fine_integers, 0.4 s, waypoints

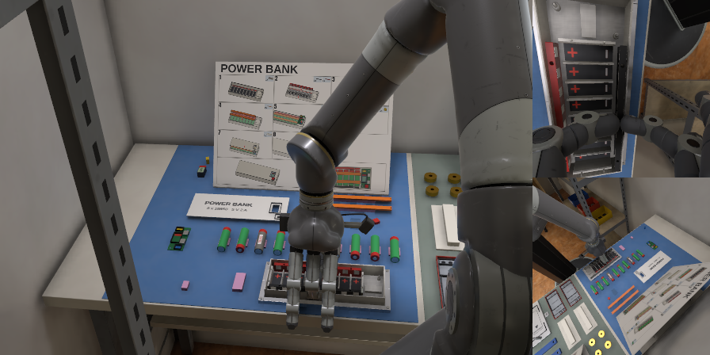R 472 -85 34, -14 15 -98, -68 70 20, 0, tips 0 -14 158, 30 100 174, 0 9 160, -30 101 173. Base. Camera -150 449 860, 67 -47 -57, -60 -79 -5
47213,-8527,3351,11425,-28320,-2925,0,0,-1414,15806,3034,10036,17402,0,909,16035,-3034,10122,17349,0,0,0

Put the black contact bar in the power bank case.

47145,-8615,2979,11423,-28323,-2916,0,0,-1080,15614,3034,10026,17410,0,510,15775,-3034,10085,17369,7,0,0
